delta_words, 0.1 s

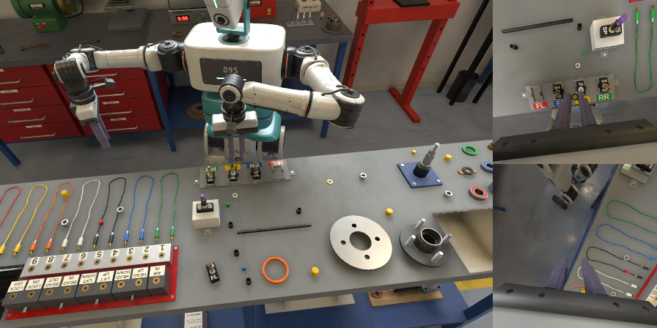R -497 655 737, 0 100 0, 33 0 -94, 34. L -48 684 674, 1 100 0, -99 1 -10, 18. Base. Camera 797, -2 73 68, 100 3 0

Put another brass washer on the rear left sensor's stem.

R right 0 tipaway 0 L left 19 down 16 away 3 tipaway 0 close 18 B500500500
